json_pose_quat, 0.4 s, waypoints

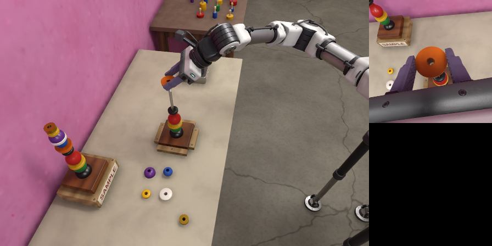R 879 -31 1052, 75 12 -65, 16 -99 0, 48. Base. Camera 665 562 1612, 18 -60 -78, -98 -20 -7
{"arm": {"position": [0.879, -0.031, 1.052], "rotation": [0.032, -0.905, -0.072, -0.419], "gripper": 0.048}, "base": [0.000, 0.000, 0.000]}

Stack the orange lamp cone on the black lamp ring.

{"arm": {"position": [0.880, -0.031, 1.006], "gripper": 0.039}}
